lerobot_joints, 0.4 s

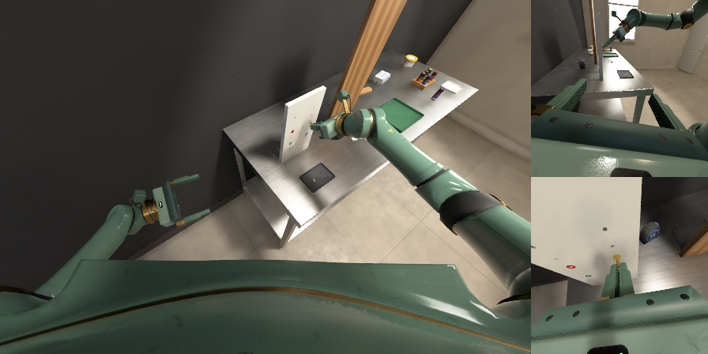R joints 43 34 -46 82 -138 49 -21, 620 -178 935, 62 45 -64, 59 -81 0, 4. L joints -14 37 -7 97 148 -65 79, 349 207 908, 42 -90 -7, -90 -40 -18, 110. Torso joints 397. Base. Camera 114 1 1417, 51 1 -86, 1 -100 0
{"right_j1.pos": 43.0, "right_j2.pos": 34.3, "right_j3.pos": -45.7, "right_j4.pos": 82.4, "right_j5.pos": -137.9, "right_j6.pos": 49.2, "right_j7.pos": -20.9, "right_grip.pos": 3, "left_j1.pos": -14.4, "left_j2.pos": 37.1, "left_j3.pos": -6.9, "left_j4.pos": 97.3, "left_j5.pos": 148.0, "left_j6.pos": -64.6, "left_j7.pos": 79.3, "left_grip.pos": 100, "t1.pos": 396.5, "forward.pos": 0.0, "left.pos": 0.0, "turn_left.pos": 0.0}

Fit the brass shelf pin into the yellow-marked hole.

{"right_j1.pos": 43.1, "right_j2.pos": 33.0, "right_j3.pos": -45.4, "right_j4.pos": 81.4, "right_j5.pos": -139.3, "right_j6.pos": 48.5, "right_j7.pos": -19.6, "right_grip.pos": 0, "left_j1.pos": -14.3, "left_j2.pos": 37.1, "left_j3.pos": -6.9, "left_j4.pos": 97.2, "left_j5.pos": 148.0, "left_j6.pos": -64.7, "left_j7.pos": 79.3, "left_grip.pos": 100, "t1.pos": 396.5, "forward.pos": 0.0, "left.pos": 0.0, "turn_left.pos": 0.0}
